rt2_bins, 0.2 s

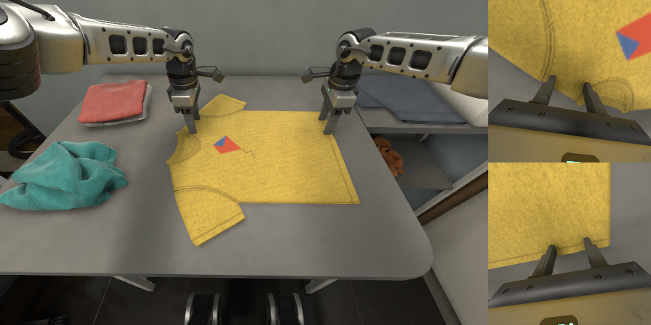R 581 -237 795, 0 0 -100, 100 -1 0, 53. L 585 146 794, 0 0 -100, -100 1 0, 53. Base. Head 0 50. Camera 116 0 1175, 64 0 -77, 0 -100 0

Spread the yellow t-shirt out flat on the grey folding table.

0 128 128 131 128 128 128 133 128 128 130 128 128 128 133 128 128 128 128 128
